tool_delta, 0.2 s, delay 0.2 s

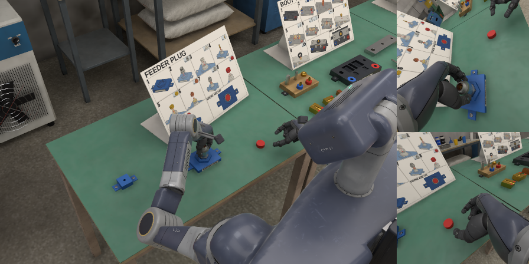R 276 998 965, -69 71 17, 23 0 97, 27, tips 16 18 124, 15 76 125, 6 43 75, -10 40 66, -21 39 59. L 17 994 907, -1 100 0, -42 0 -91, 30, tips 15 -24 124, 24 -68 125, 6 -70 125, -10 -40 64, -21 -39 58. Base. Camera 1051, 0 71 71, 100 0 0

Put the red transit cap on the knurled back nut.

R500500500500500500501t500500500i500500500m500500500r500500499l500500500 L500500501500500513484t504463485i497521493m499519492r500500496l501499496 B500500500
